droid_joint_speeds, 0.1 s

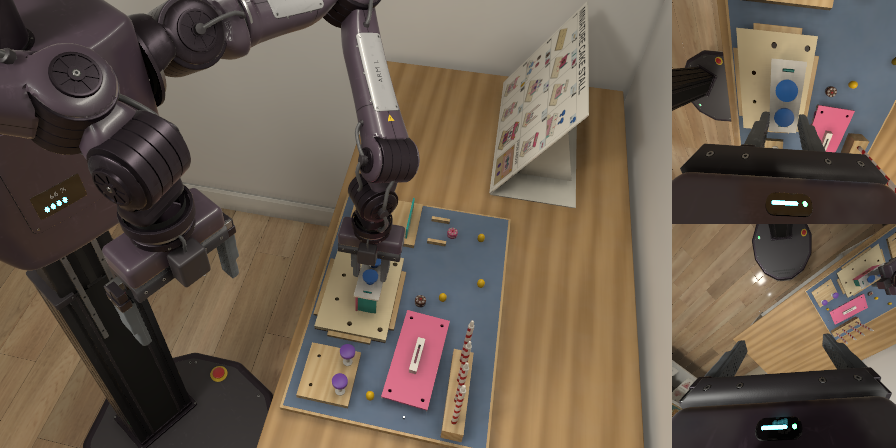R joints 162 10 -127 113 -40 57 -164, 376 -15 520, 0 0 -100, 0 100 0, 110. L joints 35 83 -72 114 -58 -20 55, 309 370 123, 0 0 -100, 86 51 0, 40. Torso joints 894. Base. Camera 782 -181 1114, -46 45 -76, 72 70 -2

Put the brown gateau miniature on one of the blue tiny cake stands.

[0.00, -0.01, 0.00, -0.01, 0.00, 0.00, 0.00, 0.00, 0.09, 0.06, 0.09, -0.01, -0.15, 0.12, -0.01, 0.63, 0.000, 0.000, 0.000, 0.00]
